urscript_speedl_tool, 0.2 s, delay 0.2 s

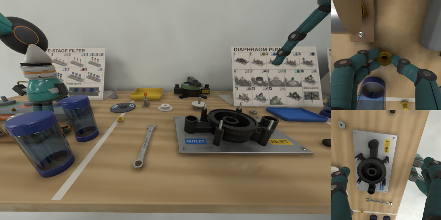R 299 2 232, 1 100 1, 17 1 -99, 126, tips 0 -75 146, 12 74 147, -12 74 147. L -313 191 293, 1 100 0, 1 0 100, 18, tips 0 17 145, 12 -19 147, -12 -17 147. Base. Head 0 25. Camera 210, 0 42 91, 100 0 0

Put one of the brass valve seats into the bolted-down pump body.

speedl(in_tool([0.000, 0.000, 0.000, 0.00, 0.00, 0.00]), a=5) # right
rq_move(0) # right
set_thumb([0.000, 0.000, 0.000]) # right
set_index([0.000, 0.000, 0.000]) # right
set_middle([0.000, 0.000, 0.000]) # right
speedl(in_tool([-0.001, 0.003, -0.199, 0.00, 0.00, 0.00]), a=5) # left
rq_move(248) # left
set_thumb([0.000, 0.000, 0.000]) # left
set_index([0.000, 0.000, 0.000]) # left
set_middle([0.000, 0.000, 0.000]) # left
set_base([0.000, 0.000, 0.00])
set_head([0.00, 0.00])
